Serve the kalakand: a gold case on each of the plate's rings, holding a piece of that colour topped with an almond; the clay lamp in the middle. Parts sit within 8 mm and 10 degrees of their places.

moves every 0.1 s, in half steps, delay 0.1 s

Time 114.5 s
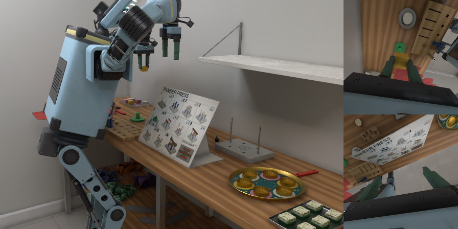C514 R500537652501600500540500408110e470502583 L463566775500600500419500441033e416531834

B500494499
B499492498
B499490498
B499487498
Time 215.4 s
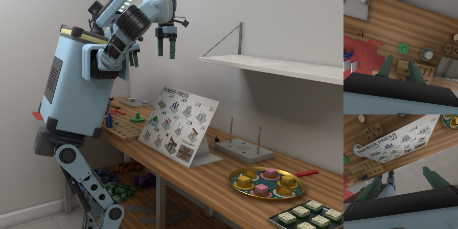C514 R495537658501600500543500410110e467501588 L447566796514598510558500419042e387534842

B500510502
B500508502
B500507502
B500505501
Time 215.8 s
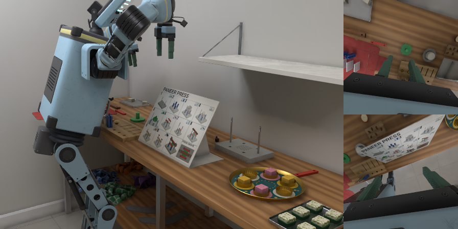C514 R494537663501600500543500410110e466501592 L445566800514598510559500419042e384534846

B500503501
hold
hold
L501508511500502500503
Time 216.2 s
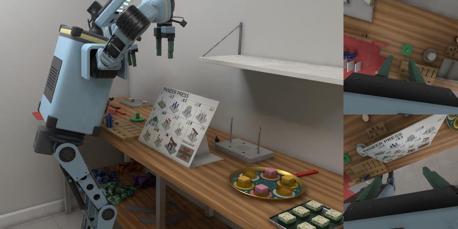C514 R494537663501600500543500410110e466501593 L444566800514598510559500419042e383534847

L504520527
L507538551500506500500
L508552572500510500500
L508562587500510500500
